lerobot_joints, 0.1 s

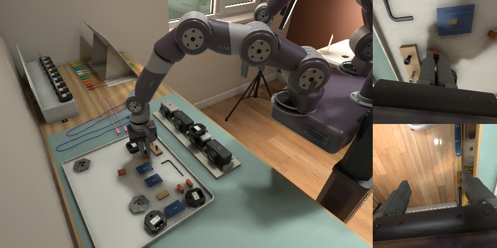R joints -39 18 20 104 0 39 39, 348 45 220, 0 0 -100, 0 100 0, 94. L joints 52 65 5 79 0 32 -67, 357 565 32, 0 0 -100, 26 96 0, 9. Torso joints 773. Base. Camera -246 797 657, 65 -45 -62, -57 -82 0
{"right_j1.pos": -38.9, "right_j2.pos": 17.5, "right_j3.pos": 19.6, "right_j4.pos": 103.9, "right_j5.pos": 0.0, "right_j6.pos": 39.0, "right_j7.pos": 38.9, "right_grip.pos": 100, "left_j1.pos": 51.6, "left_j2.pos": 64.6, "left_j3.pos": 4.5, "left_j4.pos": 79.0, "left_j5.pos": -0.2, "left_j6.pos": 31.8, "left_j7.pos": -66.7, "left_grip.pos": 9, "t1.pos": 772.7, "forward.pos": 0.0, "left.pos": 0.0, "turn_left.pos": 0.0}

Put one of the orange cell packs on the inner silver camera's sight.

{"right_j1.pos": -38.9, "right_j2.pos": 17.5, "right_j3.pos": 19.6, "right_j4.pos": 104.0, "right_j5.pos": 0.0, "right_j6.pos": 38.9, "right_j7.pos": 38.8, "right_grip.pos": 100, "left_j1.pos": 51.4, "left_j2.pos": 60.0, "left_j3.pos": 4.7, "left_j4.pos": 82.3, "left_j5.pos": -0.2, "left_j6.pos": 32.8, "left_j7.pos": -66.2, "left_grip.pos": 0, "t1.pos": 772.8, "forward.pos": -0.1, "left.pos": 0.0, "turn_left.pos": 0.0}
